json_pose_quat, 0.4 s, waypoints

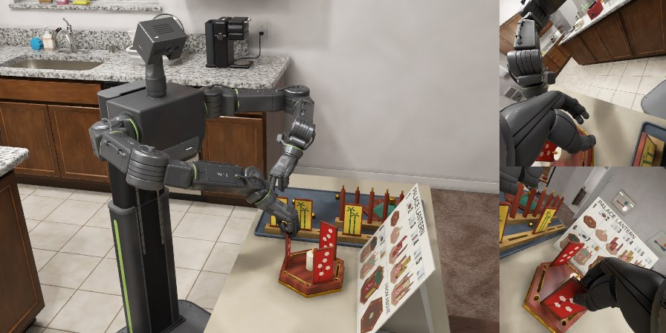R 563 24 142, 7 5 -100, 86 50 8, 1, tips 12 32 105, 17 46 105, 4 46 105, -8 34 56, -18 33 50. L 444 129 196, 0 0 -100, 0 100 0, 26, tips 12 -20 104, 20 -59 106, 5 -59 105, -8 -34 56, -18 -33 50. Base. Camera 1354 -1024 979, -60 67 -43, 75 66 -2
{"right": {"position": [0.563, 0.024, 0.142], "rotation": [0.019, 0.497, 0.866, 0.038], "gripper": 0.001, "thumb": [0.012, 0.032, 0.105], "index": [0.017, 0.046, 0.105], "middle": [0.004, 0.046, 0.105], "ring": [-0.008, 0.034, 0.056], "little": [-0.018, 0.033, 0.050]}, "left": {"position": [0.444, 0.129, 0.196], "rotation": [0.001, -0.001, -1.000, -0.001], "gripper": 0.026, "thumb": [0.012, -0.020, 0.104], "index": [0.020, -0.059, 0.106], "middle": [0.005, -0.059, 0.105], "ring": [-0.008, -0.034, 0.056], "little": [-0.018, -0.033, 0.050]}, "base": [0.000, 0.000, 0.000]}

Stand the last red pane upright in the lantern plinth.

{"right": {"position": [0.563, 0.024, 0.132], "gripper": 0.000, "thumb": [0.012, 0.045, 0.100], "index": [0.017, 0.041, 0.103], "middle": [0.004, 0.039, 0.103], "little": [-0.018, 0.033, 0.051]}, "left": {"position": [0.444, 0.128, 0.196], "gripper": 0.027, "index": [0.019, -0.059, 0.106], "ring": [-0.009, -0.034, 0.055]}, "base": [0.000, 0.000, 0.001]}
